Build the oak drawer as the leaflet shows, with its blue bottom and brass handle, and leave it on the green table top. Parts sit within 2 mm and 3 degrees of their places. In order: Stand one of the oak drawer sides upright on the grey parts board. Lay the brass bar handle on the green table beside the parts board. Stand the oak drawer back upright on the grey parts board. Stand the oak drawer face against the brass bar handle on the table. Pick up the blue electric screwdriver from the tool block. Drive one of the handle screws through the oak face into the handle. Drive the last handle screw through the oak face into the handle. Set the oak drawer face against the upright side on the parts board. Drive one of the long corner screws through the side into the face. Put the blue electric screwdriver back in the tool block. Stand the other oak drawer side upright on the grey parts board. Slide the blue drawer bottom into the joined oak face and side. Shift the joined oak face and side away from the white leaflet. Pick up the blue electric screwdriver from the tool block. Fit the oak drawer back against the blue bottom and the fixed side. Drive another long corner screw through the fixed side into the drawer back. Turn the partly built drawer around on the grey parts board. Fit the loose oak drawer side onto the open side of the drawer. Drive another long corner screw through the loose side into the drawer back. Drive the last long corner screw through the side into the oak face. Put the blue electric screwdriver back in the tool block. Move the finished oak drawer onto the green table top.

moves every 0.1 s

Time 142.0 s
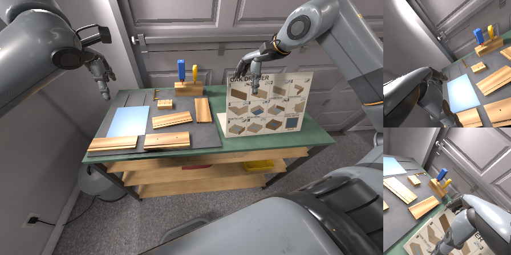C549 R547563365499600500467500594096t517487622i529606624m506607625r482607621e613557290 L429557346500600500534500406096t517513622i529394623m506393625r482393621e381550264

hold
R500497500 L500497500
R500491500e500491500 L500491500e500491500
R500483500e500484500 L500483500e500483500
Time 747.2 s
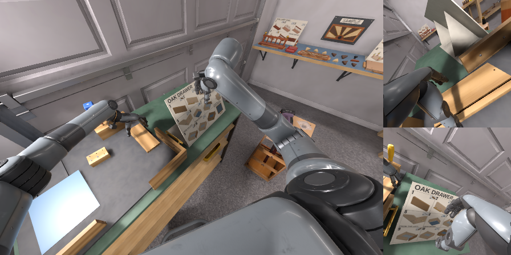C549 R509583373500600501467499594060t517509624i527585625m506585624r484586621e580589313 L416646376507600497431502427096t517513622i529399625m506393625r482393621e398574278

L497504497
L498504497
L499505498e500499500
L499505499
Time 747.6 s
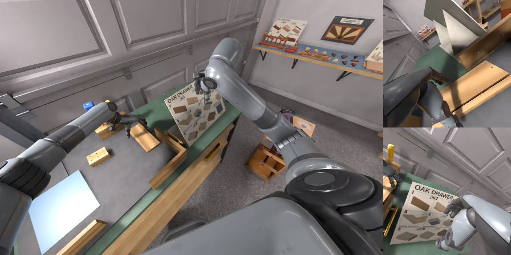C549 R509583373500600501467499594060t517509624i527585625m506585624r484586621e580589314 L415648375507600497431503427096t517513622i529399625m506393625r482393621e398575277

L499506500
L500506500
L501506500
L500506499
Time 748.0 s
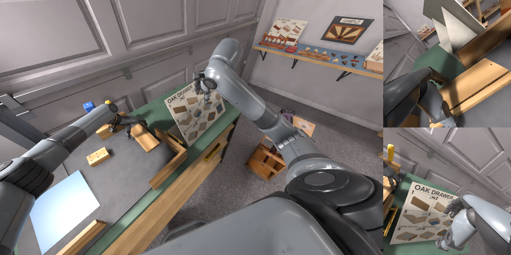C549 R509584373500600501467499594060t517509624i527585625m506585624r484586621e580589313 L414651375507600497431502427096t517513622i529399625m506393625r482393621e399576278

L500506499
L500505500
L500506500i500495499
L500506500i501495498
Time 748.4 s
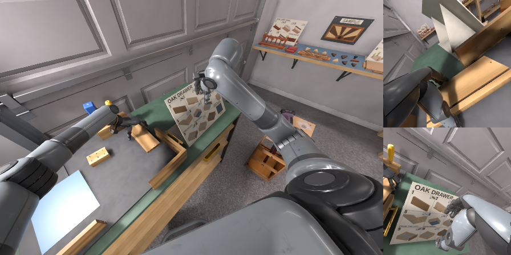C549 R509583373500600501467499594060t517509624i527585625m506585624r484586621e580589313 L414653375507600497431503427096t517513622i529397624m506393625r482393621e400577278

L500506500i500496498
L500504500i500499500
hold
L500500500
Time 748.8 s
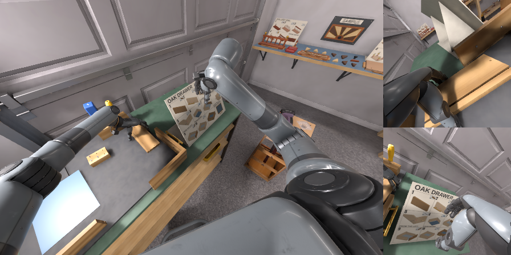C549 R509583373500600501467499594060t517509624i527585625m506585624r484586621e580589314 L414654376506600497431503427096t517513622i529393623m506393625r482393621e401578279

hold
Lt501499500
hold
hold
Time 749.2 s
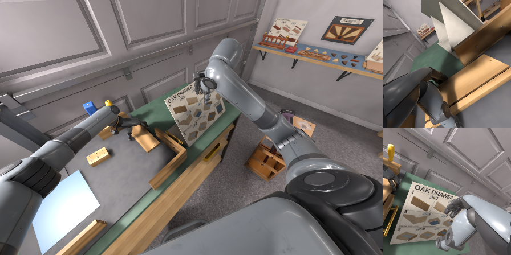C549 R509583373500600501467499594060t517509624i527585625m506585624r484586621e580589313 L415654375506600497431502427096t517513622i529394623m506393625r482393621e401578279

hold
hold
Lt500499500
L500500499t500488503i500504502m500505500r500504500
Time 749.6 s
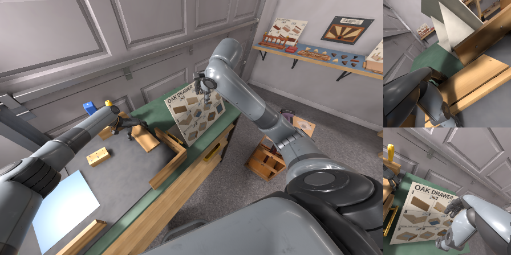C549 R509583373500600501467499594060t517509624i527585625m506585624r484586621e580589313 L415654375506600497431502427096t517512622i529394623m506393625r482393621e401578279

Lt500488502r500505500
Lt500489502i500505501m500501500
Li500499500m500498500r500504500
Lt500494500r500504500
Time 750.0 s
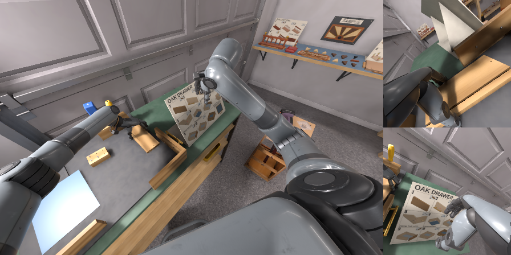C549 R509583373500600501467499594060t517509624i527585625m506585624r484586621e580589314 L414654375506600497431502427089t517503623i528400625m506395625r483399621e401577279

Lt500494500r500505500
Lr500505500
Lr500505500
Lt500482501i500508502m500505501r500501500
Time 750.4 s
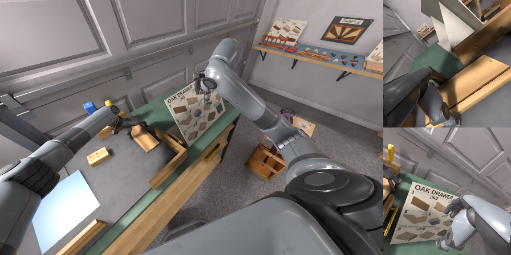C549 R509583373500600501467499594060t517509624i527585625m506585624r484586621e580589314 L414654375506600497431502427088t517501623i529398625m506394625r483403621e401577279

Lt501462497i499519504m500511501r500499500
Lt504445489i498529503m500517501
Lr500507501
Lt506446486i497533500m500514500r501512501
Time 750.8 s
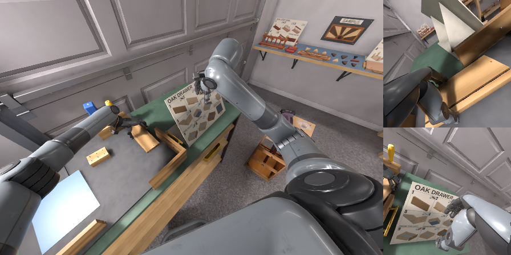C549 R509583373500600501467499594060t517509624i527585625m506585624r484586621e580589314 L414654375506600497431502427079t515496624i528400625m506400625r483400621e400577279

Li497534500
hold
hold
hold
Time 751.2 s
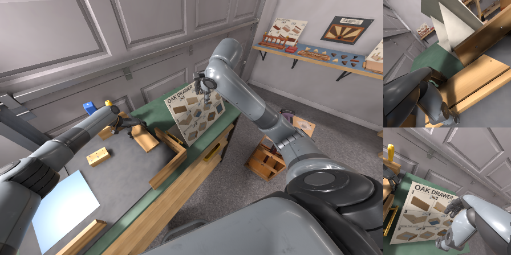C549 R509583373500600501467499594060t517509624i527585625m506585624r484586621e580589314 L414654375506600497431502427078t515497624i528402625m506402625r483402621e400577279

Lt507445485i498531500m500512500r501512501
hold
hold
hold
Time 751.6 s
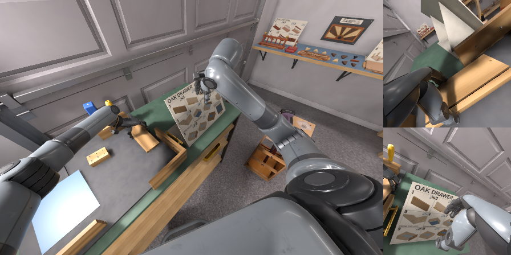C549 R509583373500600501467499594060t517509624i527585625m506585624r484586621e580589314 L414654375506600497431502427078t516497624i528402625m506401625r483402621e400577279

L500500499
L500496499
L500490497
L500484495
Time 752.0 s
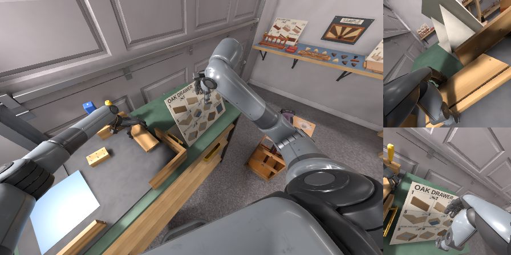C549 R509584373500600501467499594060t517509624i527585625m506585624r484586621e580589313 L414651374506600497431502427078t516496623i528402625m506401625r483402621e399577277

L501479491
L504475487
L506474483
L507475480
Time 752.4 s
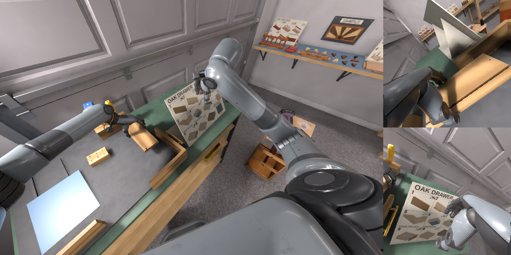C549 R509583373500600501467499594060t517509624i527585625m506585624r484586621e580589313 L416641368506600498431502427078t517496623i528402625m506401625r483402621e389573270

L507477480500500499500
L506481482e484487484
L505486486
L503491491
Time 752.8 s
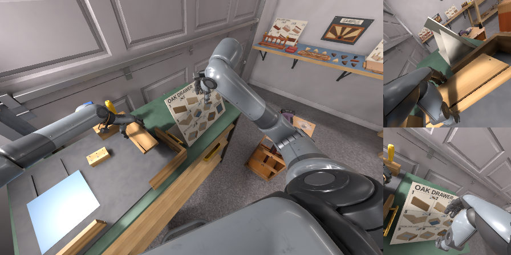C549 R509583373500600501467499594060t517509624i527585625m506585624r484586621e580589314 L419635362506600498431503427078t517496623i528402625m506401625r483402621e382567263

L502495496
Lt507446486r500512501
hold
hold
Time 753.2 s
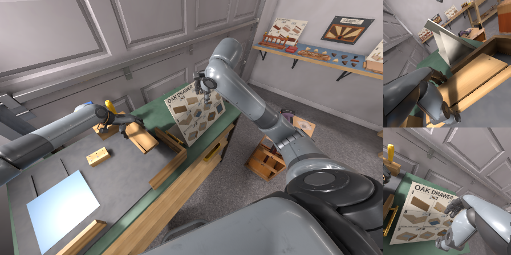C549 R509583373500600501467499594060t517509624i527585625m506585624r484586621e580589313 L419634361507600498431503427078t519496624i528402625m506401625r483402621e382567262

R496500498501496502500t500502500i500498500m500497500r500497500 L500496500
R490501496502492504500t500504500i500496500m500495500r500495500 L500492500
R481502494504486507500i500495500m500495500 L501486500501501498500
R474502493505481511500t500504500i500495500m500495500r500495500 L501481501503503496500
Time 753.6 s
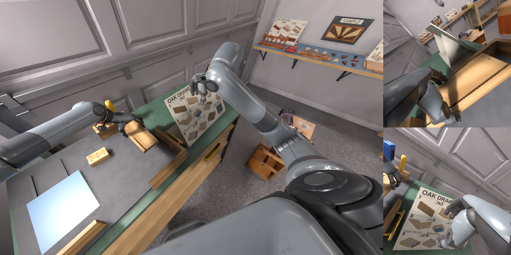C549 R503584372492600504453493588052t517512624i527580625m506581625r484581621e580591312 L419630361508600499431505428078t519496624i528402625m506402625r483403621e381566261

R469503491506476513500t500503500i500496500m500496500r500496500 L502477503505505493500t504446485
R466504491507473514500t500504500 L504473506508508489500
R465504491508473515500i500497500m500499500 L505472508511510485500
R465505491507473515500t500512498i499493499m500496499 L506471510513512482500
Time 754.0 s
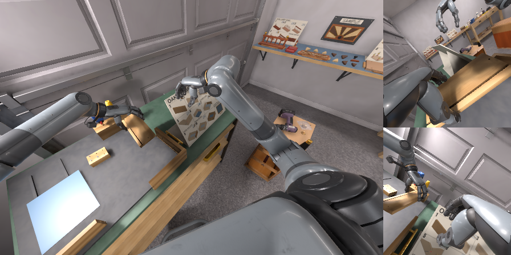C549 R487585368470595507427472562044t517516624i526576625m506577624r485578621e578598307 L422618365526596510425527440078t519496624i528402625m506401625r483402621e381568260

R465505492507474514500t500502500i500498500m500499500 L507471511514514480500
R466504492507475514500t500498500i500502500 L508470512515514480500
R467504493506475514500 L508472511514513480500t503446486i498532500e518511519
R468504493506475514500m500501500 L507474511513512482500e521505523
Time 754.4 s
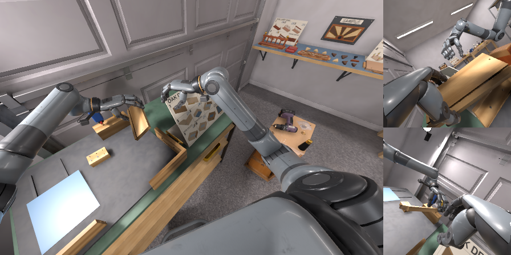C549 R472587365450587501417452529043t517517624i526577625m506576624r485578621e573602306 L426605370555581522428559464078t517497624i528402625m506402625r483402621e387575266

R468504493506476513500 L506479509510509486500
R469505493506476513500 L505486506507507490500
R469504493506476513500 L502493502
R469503493506477512500 L501496501501501498500
